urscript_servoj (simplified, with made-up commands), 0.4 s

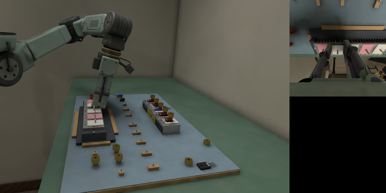R joints -34 110 76 123 53 95 -71, 487 -181 73, -23 9 -97, -37 -93 0, 34. Torso joints 570. Base. Camera 214 -783 292, 58 76 -29, 80 -60 5
servoj([-0.5888, 1.9131, 1.3326, 2.1550, 0.9209, 1.6519, -1.2368])
rq_move(183)
set_torso([0.570])
set_base([0.000, 0.000, 0.0000])

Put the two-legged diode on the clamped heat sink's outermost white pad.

servoj([-0.5896, 1.9180, 1.3245, 2.1505, 0.9126, 1.6574, -1.2359])
rq_move(152)
